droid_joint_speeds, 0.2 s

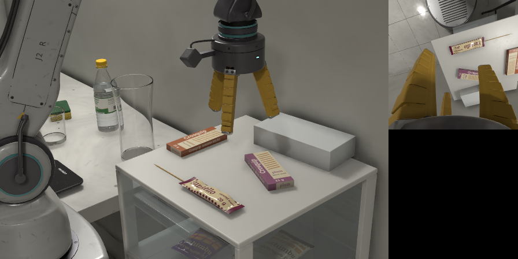R joints 15 16 101 63 -15, 424 -94 180, 0 0 -100, 0 100 0, 90. Torso joints 481. Camera -206 -774 588, 56 72 -42, 78 -63 -4

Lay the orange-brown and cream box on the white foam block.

[-0.66, 0.23, -0.02, -0.21, 0.66, 0.11, 0.000]
